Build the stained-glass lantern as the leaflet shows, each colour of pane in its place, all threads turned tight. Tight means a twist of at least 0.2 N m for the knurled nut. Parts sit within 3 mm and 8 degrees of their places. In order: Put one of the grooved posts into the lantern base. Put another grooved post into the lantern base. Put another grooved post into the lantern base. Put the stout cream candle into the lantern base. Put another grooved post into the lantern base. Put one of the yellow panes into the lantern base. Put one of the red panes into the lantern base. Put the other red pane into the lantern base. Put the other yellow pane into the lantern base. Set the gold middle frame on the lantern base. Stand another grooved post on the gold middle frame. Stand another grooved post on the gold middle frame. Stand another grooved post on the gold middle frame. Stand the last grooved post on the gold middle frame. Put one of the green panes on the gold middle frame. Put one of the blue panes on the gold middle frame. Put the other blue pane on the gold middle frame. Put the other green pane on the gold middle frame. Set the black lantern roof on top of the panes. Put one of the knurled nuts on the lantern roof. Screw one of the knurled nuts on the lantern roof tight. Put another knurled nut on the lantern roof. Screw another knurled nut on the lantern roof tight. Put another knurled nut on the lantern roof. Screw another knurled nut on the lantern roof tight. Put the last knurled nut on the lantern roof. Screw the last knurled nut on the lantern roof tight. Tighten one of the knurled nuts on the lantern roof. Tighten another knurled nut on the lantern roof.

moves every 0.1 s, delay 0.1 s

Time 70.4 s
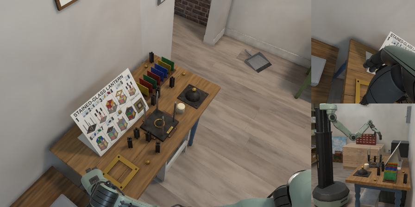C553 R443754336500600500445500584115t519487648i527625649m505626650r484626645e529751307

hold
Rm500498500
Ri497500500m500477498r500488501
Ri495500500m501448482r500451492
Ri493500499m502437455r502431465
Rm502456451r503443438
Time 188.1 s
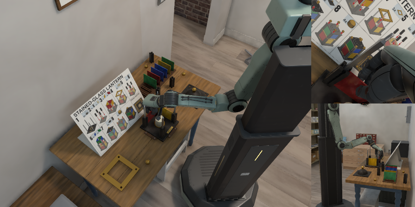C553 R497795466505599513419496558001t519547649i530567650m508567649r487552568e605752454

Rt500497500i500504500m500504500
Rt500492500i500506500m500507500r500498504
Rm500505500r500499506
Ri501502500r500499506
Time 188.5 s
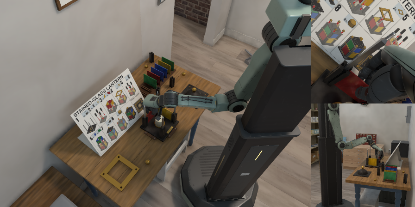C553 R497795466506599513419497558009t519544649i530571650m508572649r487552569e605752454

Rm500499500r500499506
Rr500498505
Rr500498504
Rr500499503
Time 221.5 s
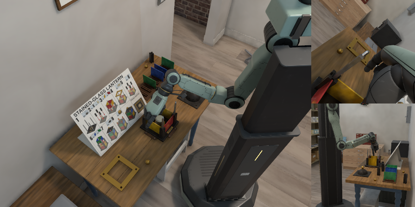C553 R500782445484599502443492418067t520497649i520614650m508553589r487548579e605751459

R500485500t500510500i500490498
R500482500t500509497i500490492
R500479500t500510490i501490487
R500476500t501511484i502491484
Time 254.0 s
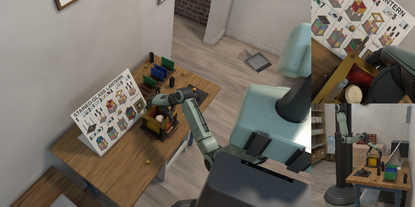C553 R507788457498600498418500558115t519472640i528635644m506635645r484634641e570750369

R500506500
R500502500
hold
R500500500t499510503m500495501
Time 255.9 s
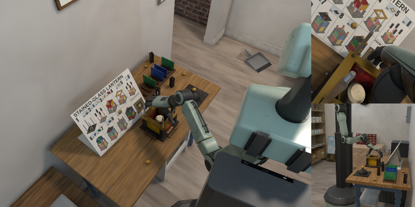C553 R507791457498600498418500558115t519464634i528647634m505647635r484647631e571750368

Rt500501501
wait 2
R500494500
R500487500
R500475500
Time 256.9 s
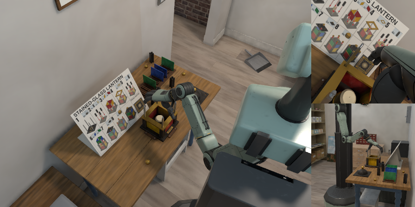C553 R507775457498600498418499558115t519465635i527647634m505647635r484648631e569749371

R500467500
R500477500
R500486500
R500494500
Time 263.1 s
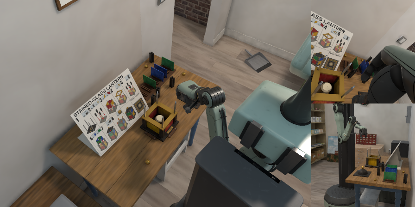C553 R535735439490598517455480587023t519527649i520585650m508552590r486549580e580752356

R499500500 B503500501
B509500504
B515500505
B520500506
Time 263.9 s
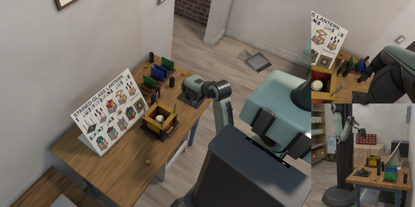C553 R542735448490598517452480586023t519527649i520585650m508552590r486549580e588752365

B544501514
B548501513
B552501513
B555501515
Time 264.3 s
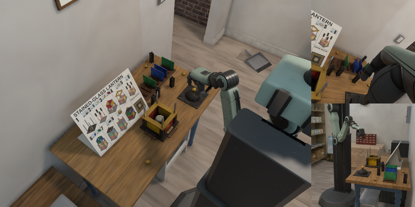C553 R551735462489598517448480583023t519527649i520585650m508552590r486549580e599752380

R500500501 B557501516
B560501517
B562501517
B563501518
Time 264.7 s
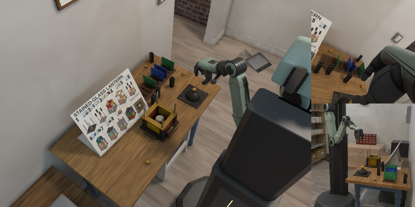C553 R561735480489598516444480581023t519527649i520585650m508552590r486549580e614752400

B564501518
B564501518
B564501518
B564501518
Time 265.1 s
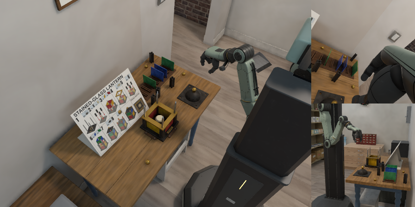C553 R572735500488598516440480577023t519527649i520585650m508552590r486549580e629752424

B562501518
B560501518
B559501517
B556501516
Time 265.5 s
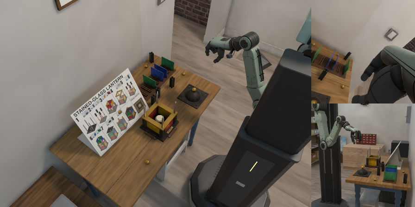C553 R581735520487598515436480574023t519527649i520585650m508552590r486549580e642752447

B553501515
B550501514
B546501513
B542501511
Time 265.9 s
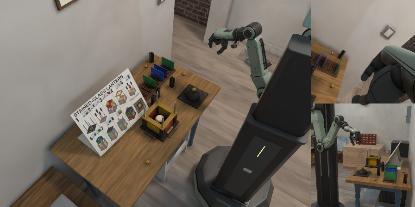C553 R587735538486598514432480571023t519527649i520585650m508552590r486549580e652752468

B537500509
B532500508
B527500509
B522500507
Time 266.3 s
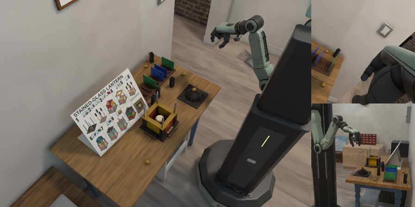C553 R592735550486598514430480569023t519527649i520585650m508552590r486549580e659752483

B517500505
B512500504
hold
B501500505
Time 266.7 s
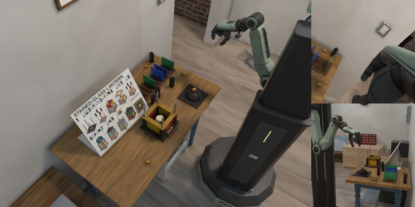C553 R593735555485598513429480568023t519527649i520585650m508552590r486549580e662752490

B500500516
B500500531
B500500542
R499501500 B500500550
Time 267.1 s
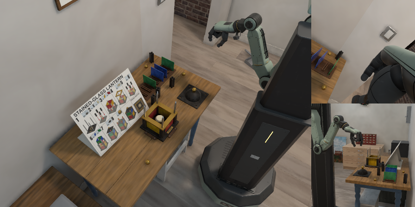C553 R587735550485598513425480563023t519527649i520585650m508552590r486549580e661752490

B500500553
B500500551
B500500543
B500500532
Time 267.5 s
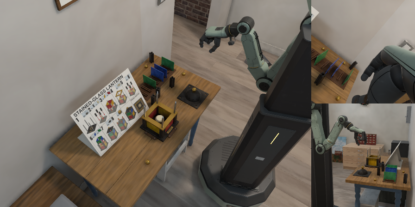C553 R574735536483598510416480550023t519527649i520585650m508552590r486549580e656752489

B500500519
R501499501 B500500507
R501499501 B500500505
B501500510
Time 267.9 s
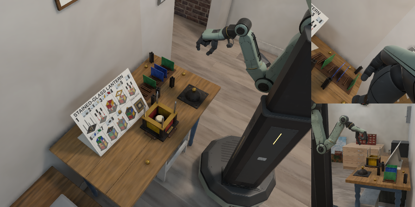C553 R570735532482598509414480546023t519527649i520585650m508552590r486549580e654752488

B503500517
B504500523
B505500529
B506501535
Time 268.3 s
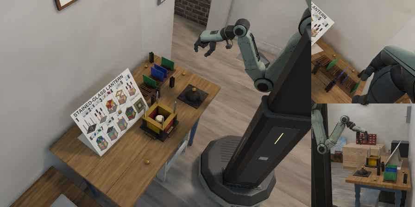C553 R566735527482598508411480541023t519527649i520585650m508552590r486549580e652752489

R500500499 B507501540
B507501545
B508501549
B509501553
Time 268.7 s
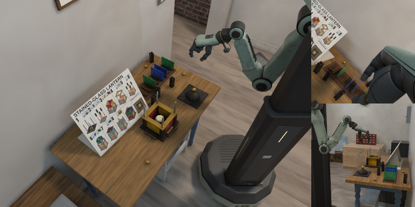C553 R558735516481598506406480529023t519527649i520585650m508552590r486549580e649752490

B509501556
R500500500 B510501560
B511501562
B511501564
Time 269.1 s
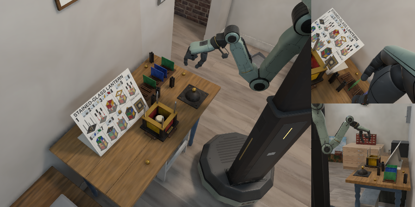C553 R550735500480598502403480511023t519527649i520585650m508552590r486549580e644752490

B510501566
B510501567
R500500499 B511501567
B511501567
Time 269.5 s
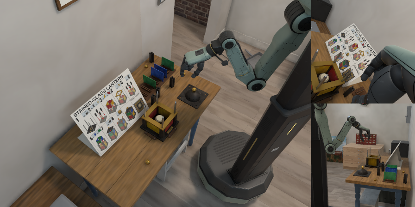C553 R544735480480598498402480491023t519527649i520585650m508552590r486549580e639752490

B511501566
B511501565
B510501563
B509501561
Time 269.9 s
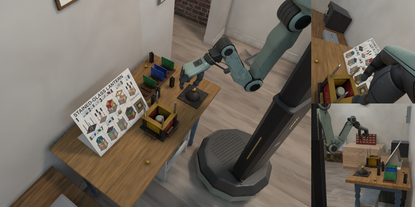C553 R543735460481598494406480471023t519527649i520585650m508552590r486549580e633752489

B509501558
B509501555
B508501550
B508501546
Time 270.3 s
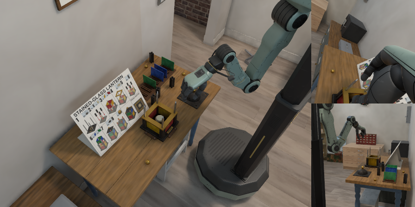C553 R545735442482598491413480455023t519527649i520585650m508552590r486549580e629752487

B507501541
B506501537
B505501532
R500500501 B504501526
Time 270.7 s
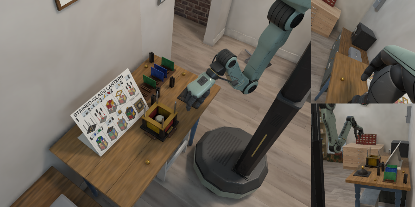C553 R548735430484598489419480445023t519527649i520585650m508552590r486549580e625752485

B502501519
B502501514
B501501509
hold
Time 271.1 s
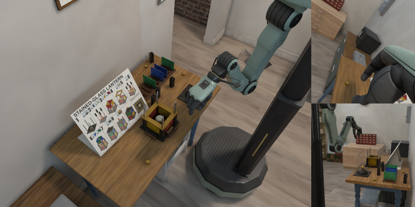C553 R550735426484598488422480440023t519527649i520585650m508552590r486549580e624752484

hold
hold
R500502505500501500500 B500500500
R499504511499503499500
R497508520498507498500
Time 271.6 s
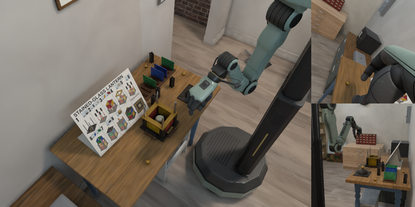C553 R550735426484598488422480441023t519527649i520585650m508552590r486549580e625752484

R496512529498510498500
R495515538497512498500
R495518544497514497500
R494520547497515497500
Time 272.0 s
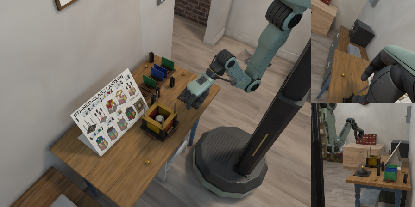C553 R548740438486598486414481453023t519527649i520585650m508552590r486549580e632753490

R494520547497516497500
R494520547498516496500
R494520547498516496500
R494520547497516497500
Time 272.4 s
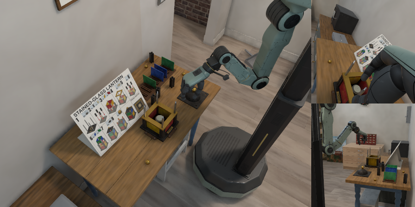C553 R546749459488598484404484476023t519527649i520585650m508552590r486549580e644753495

R494520548497516497500
R494519548498516497500
R494520548498516498500
R493520547497516499500
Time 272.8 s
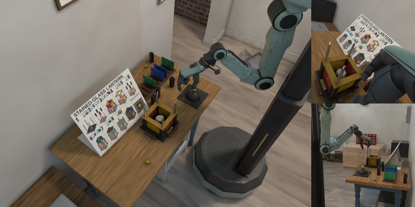C553 R543758480489597481401489500023t519527649i520585650m508552590r486549580e651753493

R494520547496516499500
R495520548496516500500
R494520548496516500500
R494520548496516499500
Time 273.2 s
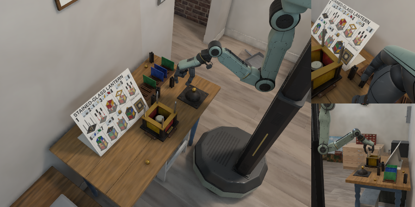C553 R540766501485596476403491524023t519527649i520585650m508552590r486549580e653752489

R494520548497516499500
R494520548497516500500
R494520547496517500500
R495519545496516499500
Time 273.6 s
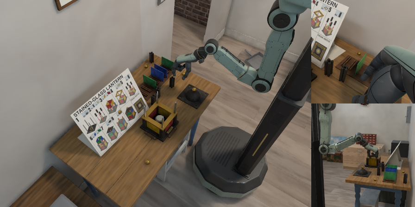C553 R537775522480594473412495547023t519527649i520585650m508552590r486549580e648753489

R495519540497515499500
R496520529498513500500
R498521517499510500500
R499517507500507500500
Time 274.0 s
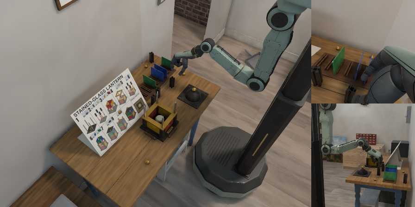C553 R535784539475592471425500566023t519527649i520585650m508552590r486549580e644753491

R500511502500504500500
R500505500500502500500
hold
hold
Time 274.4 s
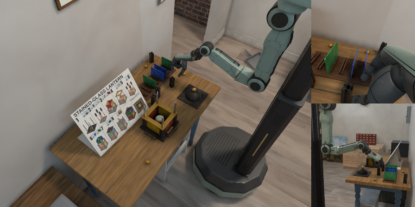C553 R535789541473592472430500571023t519527649i520585650m508552590r486549580e644753490

R500500500
hold
R498503498
R495506495
R490510491
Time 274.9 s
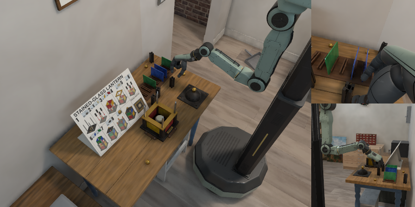C553 R534790541473592472430500571023t519527649i520585650m508552590r486549580e644753490

R488514489500500501500
R491516490
R494517494
R497513497
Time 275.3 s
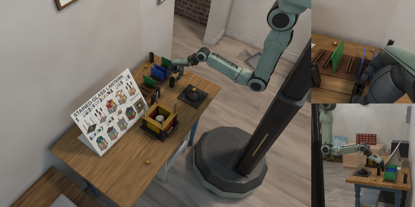C553 R530796536472592472430500571023t519527649i520585650m508552590r486549580e644753491

R499508499
R501504500500501500500
hold
R500500500
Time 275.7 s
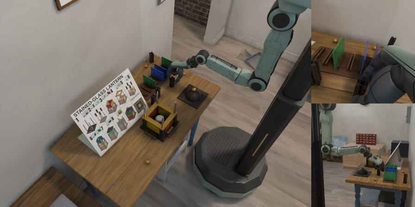C553 R530800536472592473430500572023t519527649i520585650m508552590r486549580e645753491

Rt500503500i500497500
Rt500506500i500493500
Rt500509500i501490500
Rt500510500i501489500
Rt500511500i501493500
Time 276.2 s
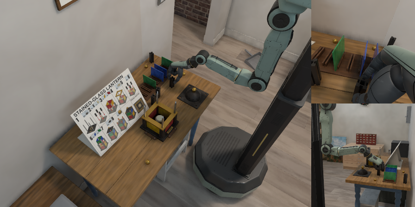C553 R530800536472592473430500572014t519533649i520579651m508552590r486549580e645753491

Rt500500499i500497499
Rt501505497i502492497m500500498r500500499
Rt501511496i502486495m500499496r500500496
Rt502516495i502485495
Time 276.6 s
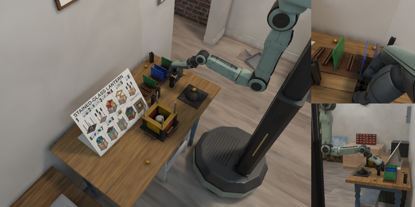C553 R530800536472592473430500572010t519535649i521574650m508553589r486549579e645753491

Rt502516496m500500496r500500496
Rm500500496r500500497
Rm500500496r500500497
Rm500500496r500501497
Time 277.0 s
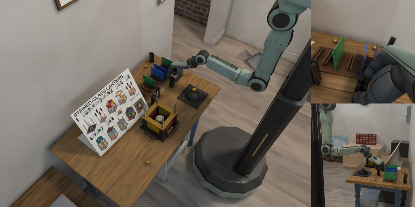C553 R530800536472592473430500572008t519536648i521573650m508552584r486549574e645753491

R500499500
R499494499m500500496r500501497
R498488496
R496480490500499500500m500501497r500501497
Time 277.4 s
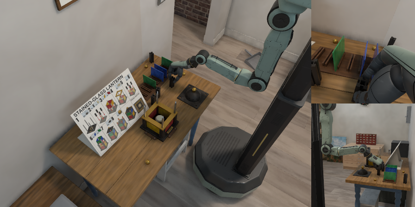C553 R529799536472592473430500572008t519536648i521573650m508552580r486550571e645753491

R493472482500498500500
R490465476500498500500
R488461472500497500500
R486460470500497500500
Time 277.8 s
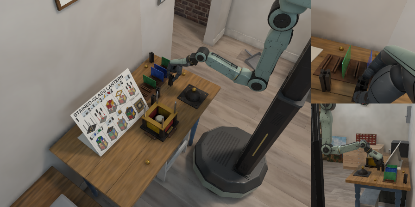C553 R527787528472592473429499570008t519536648i521573650m508553577r486551568e644753491

R486460469500497500500
R486461468499497499500
R485462468499497499500
R485462468500497500500
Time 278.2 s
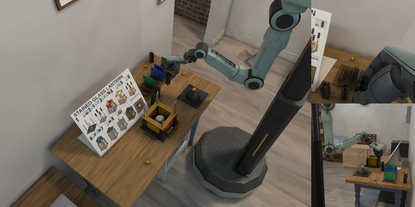C553 R521770515473592472426499567008t519536648i521573650m508553577r486551568e637753494

R485461467500497500500
R486461467499497500500
R486463468499497500500
R484468466
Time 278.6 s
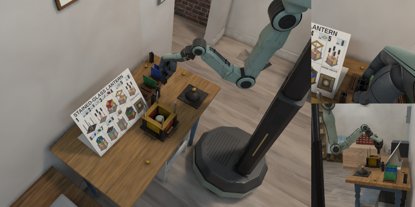C553 R514753500474592471424499565008t519536648i521573650m508553577r486551568e624752495

R484475464500497500500
R486489467500497499500
R488501473500498499500
R492505482499498500500
